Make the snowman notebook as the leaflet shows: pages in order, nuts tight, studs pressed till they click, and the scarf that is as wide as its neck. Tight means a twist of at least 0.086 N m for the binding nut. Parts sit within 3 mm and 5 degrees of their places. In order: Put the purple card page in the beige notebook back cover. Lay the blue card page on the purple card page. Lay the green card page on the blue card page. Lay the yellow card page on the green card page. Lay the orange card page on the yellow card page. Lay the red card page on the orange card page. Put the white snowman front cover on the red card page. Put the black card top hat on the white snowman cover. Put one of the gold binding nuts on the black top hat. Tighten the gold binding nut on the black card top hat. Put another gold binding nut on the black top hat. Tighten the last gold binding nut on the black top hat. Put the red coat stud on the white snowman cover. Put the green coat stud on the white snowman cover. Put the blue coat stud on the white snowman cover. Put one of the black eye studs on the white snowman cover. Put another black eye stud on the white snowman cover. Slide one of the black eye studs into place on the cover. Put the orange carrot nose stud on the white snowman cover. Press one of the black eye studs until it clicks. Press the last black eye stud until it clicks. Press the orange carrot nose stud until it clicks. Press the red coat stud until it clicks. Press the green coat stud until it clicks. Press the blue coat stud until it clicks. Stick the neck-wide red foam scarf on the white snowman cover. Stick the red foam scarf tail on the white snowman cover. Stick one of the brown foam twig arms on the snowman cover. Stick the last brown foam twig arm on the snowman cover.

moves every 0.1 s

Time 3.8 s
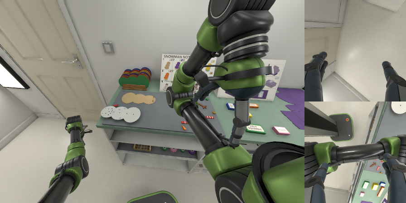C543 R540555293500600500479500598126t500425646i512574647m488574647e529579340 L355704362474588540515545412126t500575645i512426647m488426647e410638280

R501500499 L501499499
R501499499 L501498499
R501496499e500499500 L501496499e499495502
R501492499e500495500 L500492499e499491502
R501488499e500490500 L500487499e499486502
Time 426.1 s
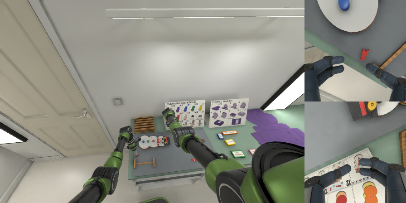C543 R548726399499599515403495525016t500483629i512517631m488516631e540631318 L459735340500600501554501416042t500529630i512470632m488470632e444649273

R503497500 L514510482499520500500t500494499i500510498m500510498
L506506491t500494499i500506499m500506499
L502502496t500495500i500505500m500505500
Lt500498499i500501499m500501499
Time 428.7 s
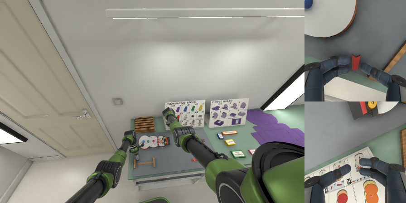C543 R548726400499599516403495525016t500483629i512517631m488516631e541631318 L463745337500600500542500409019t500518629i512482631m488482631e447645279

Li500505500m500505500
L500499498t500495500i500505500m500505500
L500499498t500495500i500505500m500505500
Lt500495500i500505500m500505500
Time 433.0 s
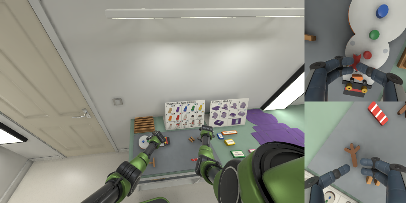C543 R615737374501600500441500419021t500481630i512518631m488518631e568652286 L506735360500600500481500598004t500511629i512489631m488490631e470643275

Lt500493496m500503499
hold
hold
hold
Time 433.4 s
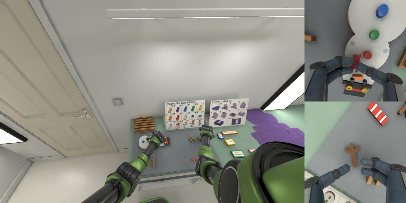C543 R615737374501600500441500419021t500481630i512518631m488518631e568652286 L506735360500600500481500598004t500510629i512489631m488489631e470643274

hold
R499499500
hold
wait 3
L499500498500499500500
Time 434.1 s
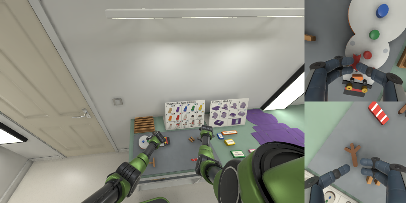C543 R615737375501600500441500419021t500481630i512518631m488518631e568652287 L506735360500600500481500598004t500510629i512489631m488489631e470643274

L499501498499498500500
L498503499499497500500
L497505499500496500500
L497507499500496500500
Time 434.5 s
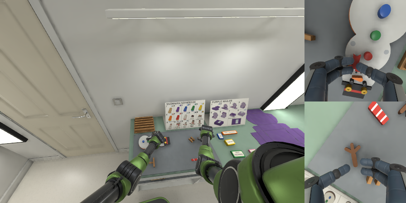C543 R615737375501600500441500419021t500481630i512518631m488518631e568652287 L506736360500600500479500598004t500510629i512489631m488489631e470642276

L497508498500496500500
L498506498
L498504498
hold
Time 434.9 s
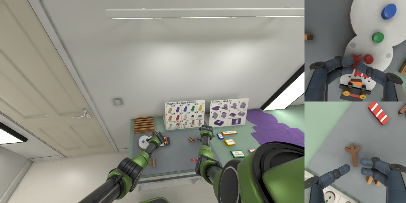C543 R615737375501600500441500419021t500481630i512518631m488518631e568652287 L505739360500600499475501597004t500510629i512489631m488489631e472640278

hold
hold
hold
L499500499501502500500
L499501498501503501500
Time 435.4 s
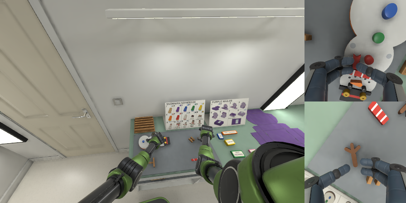C543 R615737375501600500441500419021t500481630i512518631m488518631e568652287 L505739360500600500476500597004t500510629i512489631m488489631e472640278

L499503498501503501500
L499503497
L499502497
L499502497t500496497i500505497m500503499
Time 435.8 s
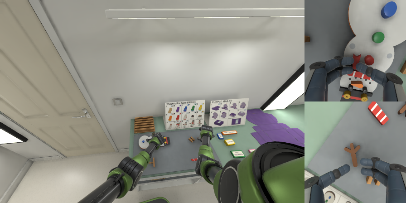C543 R615737375501600500441500419021t500481630i512518631m488518631e568652287 L505740360499600501478499598004t500510629i512489631m488489631e472639279

Lt500499499i500502499m500501500
Lt500501500i500499500m500499500
Lt500502500i500497500m500497500
Lt500504500i500496500m500496500
Lt500505501i500495500m500495501
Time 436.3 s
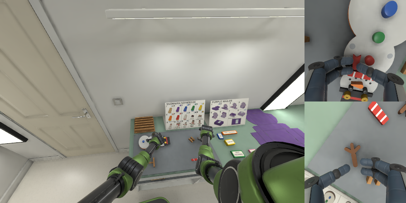C543 R615737375501600500441500419021t500481630i512518631m488518631e568652287 L505740360499600501478499598007t500512628i512487631m488489630e472639279

Lt500505501i500497500m500494501
Lt500503501m500494503
Lm500494503
Lm500495503
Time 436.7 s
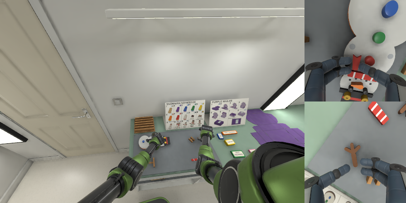C543 R615737375501600500441500419021t500481630i512518631m488518631e568652287 L505741360499600500478499598014t500516629i512484631m488484630e472639279

Lm500496502
Lm500499500
Lm500501499
Lm500502499
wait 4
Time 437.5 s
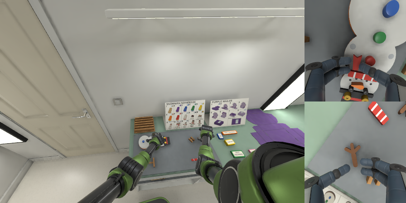C543 R615737375501600500441500419021t500481630i512518631m488518631e568652287 L505741360499600500478499598015t500516629i512484631m488483631e472639279

L499494499t500500501
L498490498
L498489496
L497492492
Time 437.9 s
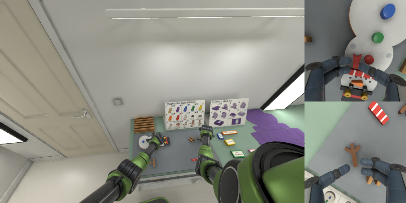C543 R615737374501600500441500419021t500481630i512518631m488518631e568652287 L505739359499600500478499598015t500516630i512484631m488483631e471641276

L497496489m500501500
L498499489
L498501491i500501500
L499504494
